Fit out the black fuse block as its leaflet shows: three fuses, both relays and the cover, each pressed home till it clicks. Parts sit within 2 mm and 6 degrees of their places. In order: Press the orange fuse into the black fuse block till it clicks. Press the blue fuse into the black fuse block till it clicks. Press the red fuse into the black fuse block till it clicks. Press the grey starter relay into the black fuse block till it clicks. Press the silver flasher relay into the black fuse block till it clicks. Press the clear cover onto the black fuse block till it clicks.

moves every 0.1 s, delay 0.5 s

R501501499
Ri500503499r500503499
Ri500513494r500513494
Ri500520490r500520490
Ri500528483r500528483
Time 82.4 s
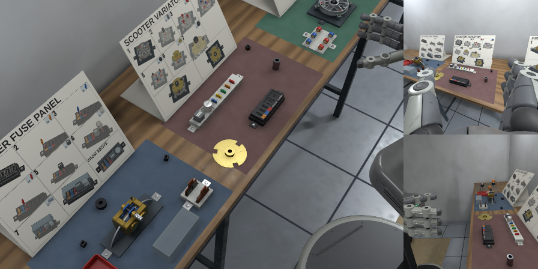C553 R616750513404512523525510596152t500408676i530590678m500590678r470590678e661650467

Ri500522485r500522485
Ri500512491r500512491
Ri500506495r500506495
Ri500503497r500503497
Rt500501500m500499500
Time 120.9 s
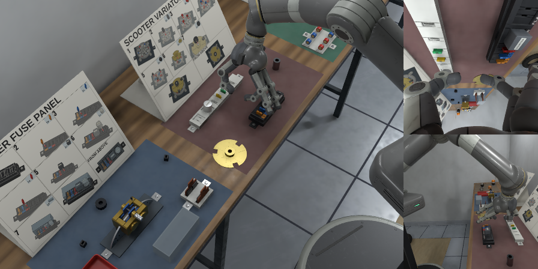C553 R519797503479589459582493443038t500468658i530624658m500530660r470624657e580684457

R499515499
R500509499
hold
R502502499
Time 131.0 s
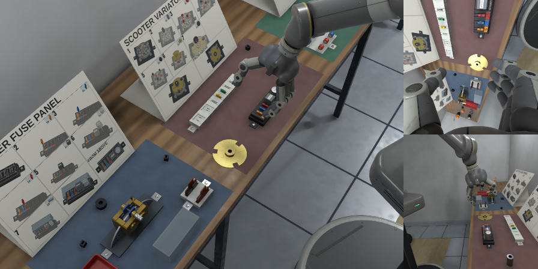C553 R532766472461592497575530442093t500436676i530554678m500553678r470553678e623644423

R474509454496499501500t500508500i500498500m500499500r500498500
R473509455495499500500t500498500i500505500m500505500r500505500e471515485
R473510455494498499500r500503500
R474511455492498498500
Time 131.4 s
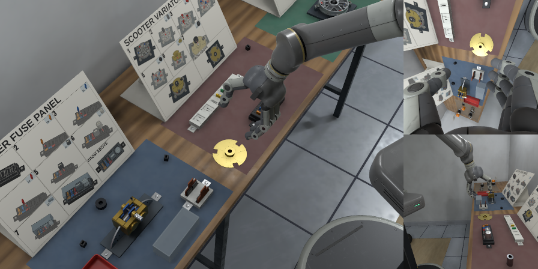C553 R519767452458591496575532442077t500446676i530547678m500547678r470547678e621644416

R474511457491498497500
R473512458491497496500
R473514458491497495500
R475515460490497495500
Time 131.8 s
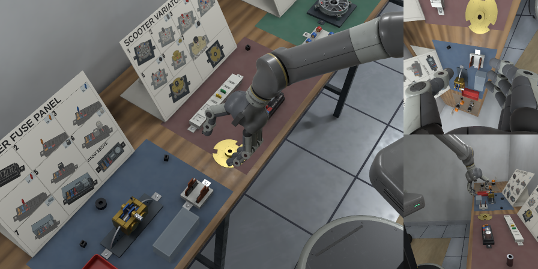C553 R507771432460591488576526441080t500447676i530551678m500551678r470551678e612649409

R478516463490497496500
R481519470492498497500
R484522475493499497500
R491522485
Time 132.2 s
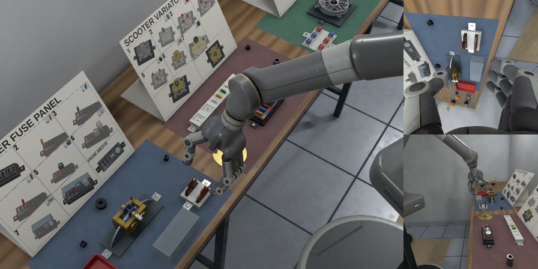C553 R496776415466591476579514441081t500447676i530551678m500551678r470551678e600658404

R497520494498499500500
R501511499
hold
hold
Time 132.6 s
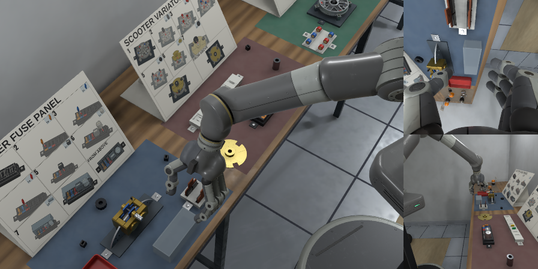C553 R486785400474589464582501442081t500447676i530551678m500551678r470551678e588668402

hold
R493502490t500504500i500496500m500496500r500496500
R486505481500501500500t500505500i500495500m500495500r500495500
R488513483t500505500i500495500m500495500
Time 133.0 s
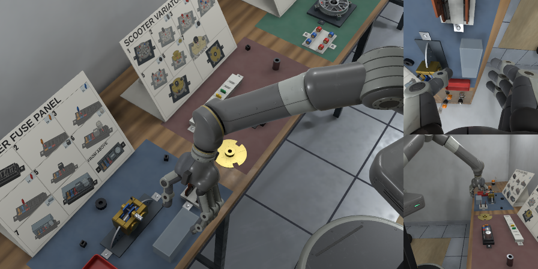C553 R486789400474589462582500443081t500447676i530551678m500551678r470551678e584671403

R494520491t500505500i500498500m500498500
R499525497t500516498i500492499m500492499r500492499
R500525499t500505500i500497500m500497500r500497500
R501522499t500498500i500500501m500501500r500501500
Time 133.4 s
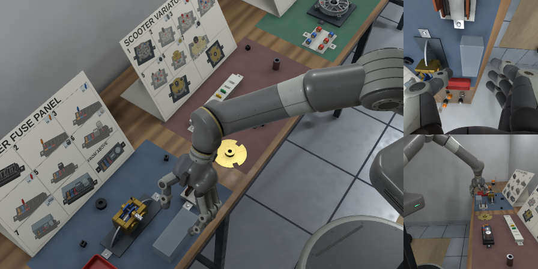C553 R483790396474589462582500443076t500449676i530549678m500549678r470548678e583674401

R501518499i500503501m500503501
R502510499i500502500m500502500
R501503500
hold
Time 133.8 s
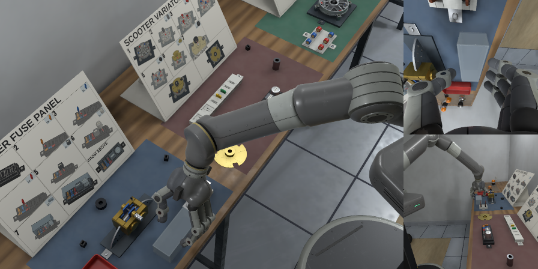C553 R481800393474589463582500442060t500459675i530543678m500543678r470542677e578680400

hold
Rt500504500i500496500m500496500r500496500
Rt500505500i500495500m500495500r500495500
Ri500495500m500495500
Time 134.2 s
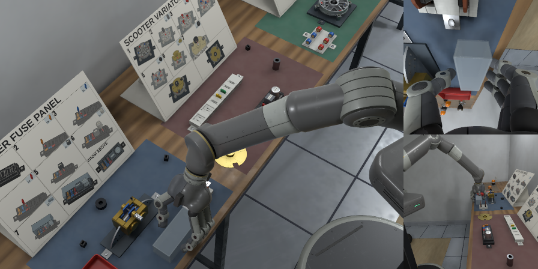C553 R481805393473589462582500442069t500453676i530545678m500545678r470545678e577682401

Rt500505500i500495500m500495500r500495500
Rt500505500i500495500m500495500r500495500
Rt500505500i500495500m500495500r500495500
Rt500505500i500495500m500495500r500495500
Rt500501500i500495500m500495500r500495500
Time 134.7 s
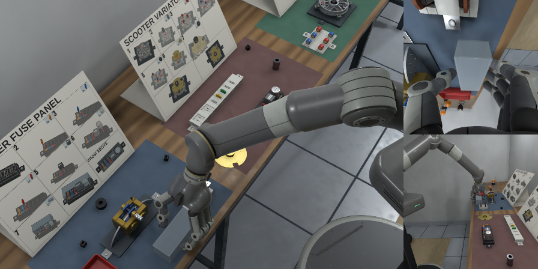C553 R481805393473589462582500442060t500457676i530541678m500541678r470541678e577682401

Rt500504500i500498500m500498500r500499500
Rt500514497i500494499m500494499r500495499
Rt500523494i500490498m500490498r500491498
Rt500525492i500488497m500488497r500488497
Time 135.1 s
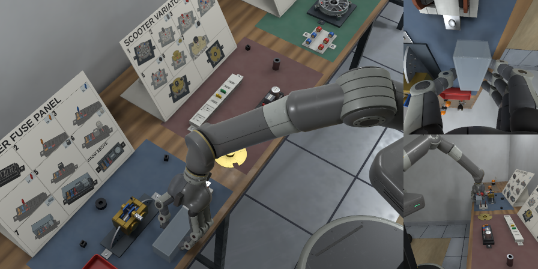C553 R481805393473589462582500442052t500461676i530536678m500536678r470536678e577682401

R501498499t500525492i500486496m500486496r500486497
R502485501
R505470505
R511460514m500486497
R516458523
R519460530
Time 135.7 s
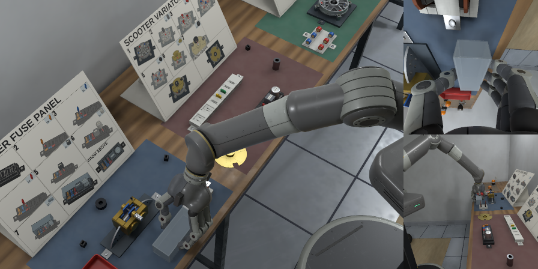C553 R481804393473589462582500442049t500463675i530535678m500535678r470536678e577682401

R521463532
R523466535
R524469538
R526475540
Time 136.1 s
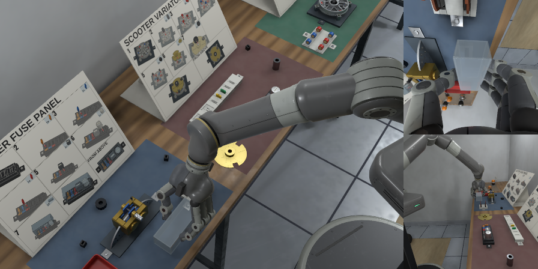C553 R484791398473589463582501442049t500463675i530535678m500535678r470536678e584671403

R528481543
R529487544
R529492545
R529498545
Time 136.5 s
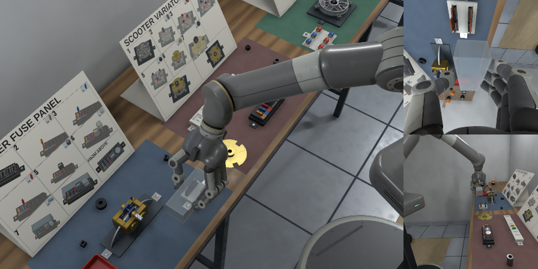C553 R494773415473589462582501442049t500463675i530535678m500535678r470536678e595660410

R529503545e498501518
R529506546
R529507545500501500500
R530508545
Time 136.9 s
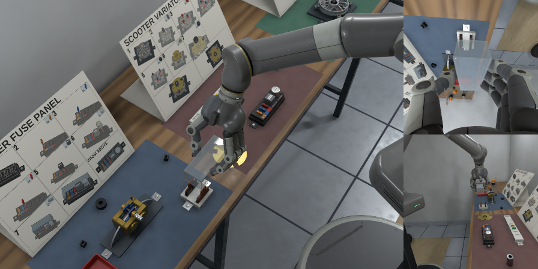C553 R505767432473589462582501442049t500463675i530535678m500535678r470536678e602654419

R529509544
R529511544
R529511544
R529512544501500499500
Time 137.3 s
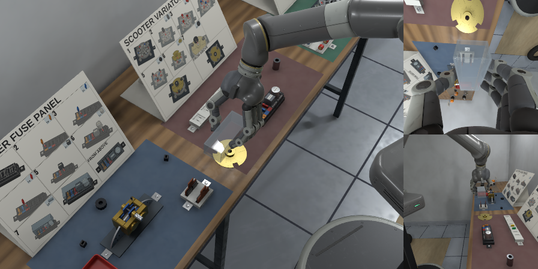C553 R518768453473589463582501442049t500463675i530535678m500535678r470536678e604653426

R528513543
R527514541
R526516540
R524519536
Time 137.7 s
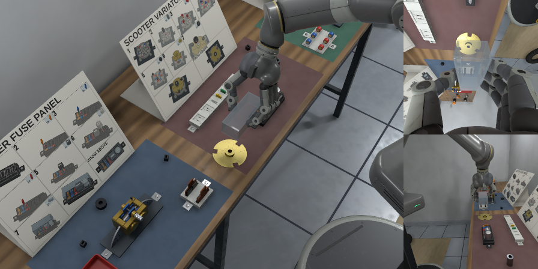C553 R531772473472589463581501442049t500463675i530535678m500535678r470536678e604654436

R521522530
R515525522
R510527514
R505526506
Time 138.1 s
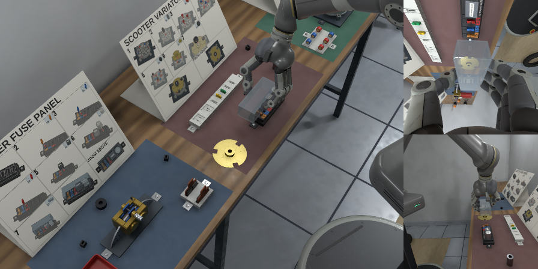C553 R543778492473589463581500442049t500463675i530535678m500535678r470536678e601658447

R502521501
R501511499
R501503499
hold
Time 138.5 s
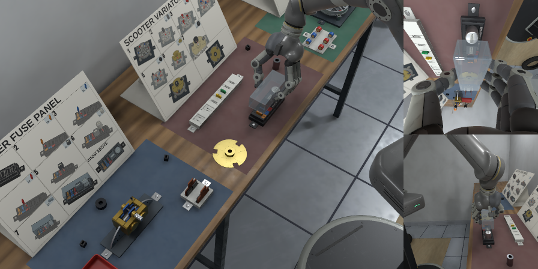C553 R551790505473589463581500442049t500463675i530535678m500535678r470536678e598665456

hold
hold
hold
hold
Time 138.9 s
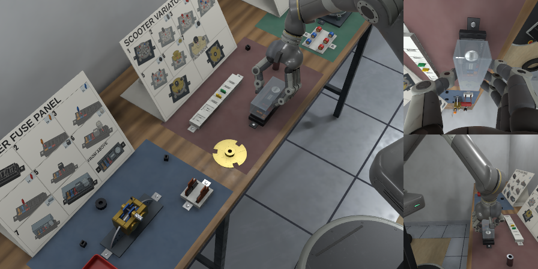C553 R552796506473589463581500442049t500463675i530535678m500535678r470536678e596668459

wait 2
R501502499t500529491i500483496m500483496r500483496
R500504499500501500500t500530490m500482496
R500506499t500531490
R501507499
R501507499
R501507499
R501506499
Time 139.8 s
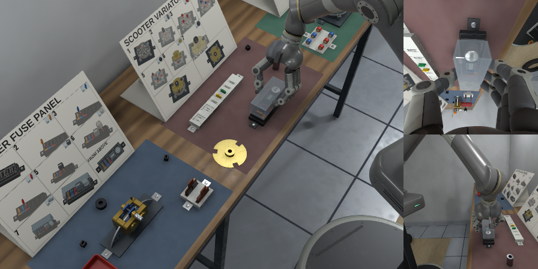C553 R552796506473589463581500441049t500463675i530535678m500535678r470535678e595668459

R501506499
R501506499
R500506499
R500508499
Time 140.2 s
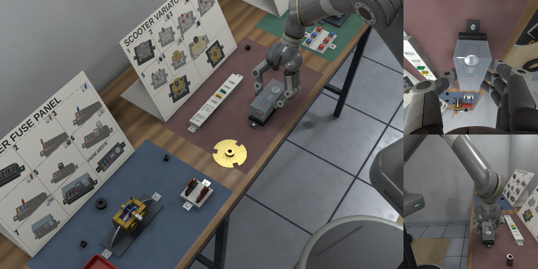C553 R552799506473589463581500441048t500463675i530535678m500535678r470535678e594670460

R500510499
R500511499
R500511498
hold
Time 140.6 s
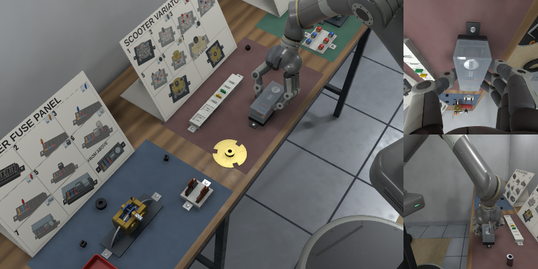C553 R552801506473589463581500441048t500463675i530535678m500535678r470535678e594671460

hold
R500508498t500516496i500491498m500491498r500491498
R500504498t500501500i500499500m500499500r500499500
R500502498t500499500i500501500m500501500r500501500
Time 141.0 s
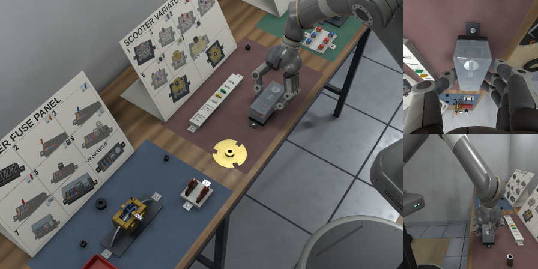C553 R552801506473589463581500441048t500463675i530535678m500535678r470535678e593671461

R500499498t500497500i500502500m500502500r500502500
R500494498t500497500i500503500m500503500r500504500
R500486499t500492500i500508500m500508500r500508500
R501474499t500484500i500516500m500516500r500515500
R501465499t500478500i500522500m500522500r500522500
R501461499t500478500i500521500m500521500r500521500
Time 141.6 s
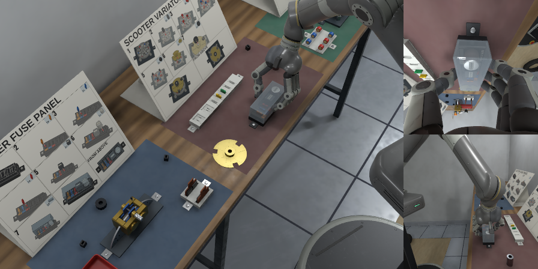C553 R552801506473589463581500441053t500461676i530537678m500537678r470537678e594671460

R501462499
R500470499
R500480499
R501491499
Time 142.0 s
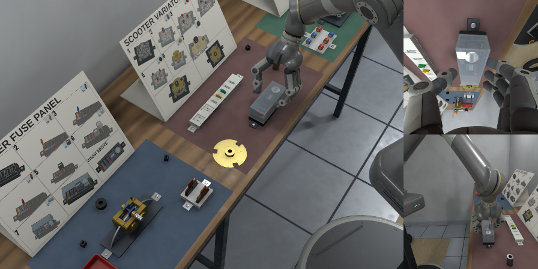C553 R552790506473589464581500441081t500448676i530552678m500552678r470552678e598665456

hold
R501501499
hold
hold
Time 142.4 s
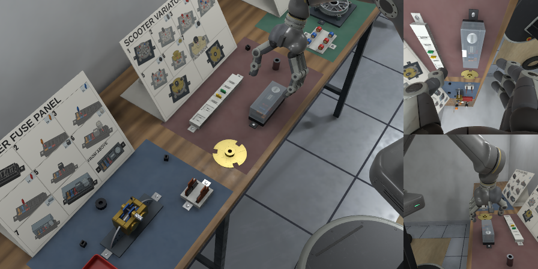C553 R552776506473589464581500441108t500433676i530565678m500565678r470565678e603659452

hold
hold
hold
hold
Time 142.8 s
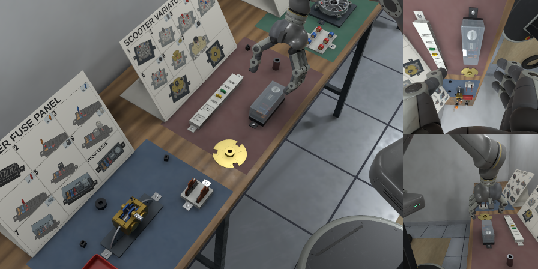C553 R552776506473589463581500441109t500433676i530565678m500565678r470565678e603659452

hold
hold
hold
hold
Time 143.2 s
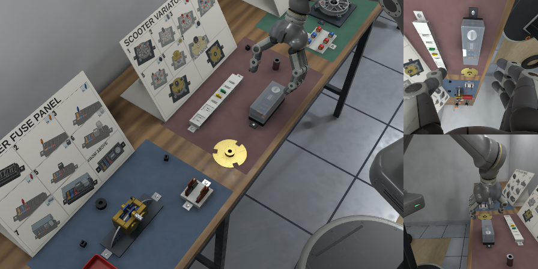C553 R552776506473589463581500441109t500433676i530565678m500565678r470565678e603659452

hold
hold
